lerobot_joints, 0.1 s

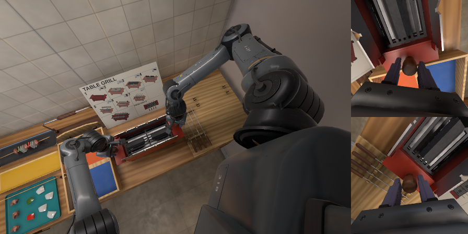R joints 30 65 -71 117 -65 -36 -148, 274 -307 139, 0 0 -100, 99 13 0, 40. L joints 53 -14 -52 27 -65 -53 123, 524 -57 139, 0 0 -100, -32 95 0, 40. Torso joints 786. Base. Head -69 69. Camera 180 -52 933, 13 -34 -93, -93 -36 0
{"right_j1.pos": 30.4, "right_j2.pos": 65.0, "right_j3.pos": -71.1, "right_j4.pos": 117.1, "right_j5.pos": -64.5, "right_j6.pos": -35.8, "right_j7.pos": -148.2, "right_grip.pos": 43, "left_j1.pos": 53.1, "left_j2.pos": -13.6, "left_j3.pos": -51.9, "left_j4.pos": 26.7, "left_j5.pos": -65.3, "left_j6.pos": -53.4, "left_j7.pos": 123.2, "left_grip.pos": 43, "t1.pos": 786.3, "forward.pos": 0.0, "left.pos": 0.0, "turn_left.pos": 0.0, "pan.pos": -68.8, "tilt.pos": 68.7}

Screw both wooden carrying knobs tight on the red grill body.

{"right_j1.pos": 30.4, "right_j2.pos": 65.0, "right_j3.pos": -71.1, "right_j4.pos": 117.1, "right_j5.pos": -64.5, "right_j6.pos": -35.8, "right_j7.pos": -148.2, "right_grip.pos": 0, "left_j1.pos": 53.0, "left_j2.pos": -13.4, "left_j3.pos": -51.9, "left_j4.pos": 27.1, "left_j5.pos": -65.6, "left_j6.pos": -53.4, "left_j7.pos": 123.5, "left_grip.pos": 0, "t1.pos": 786.2, "forward.pos": 0.2, "left.pos": -0.1, "turn_left.pos": 0.0, "pan.pos": -68.8, "tilt.pos": 68.7}
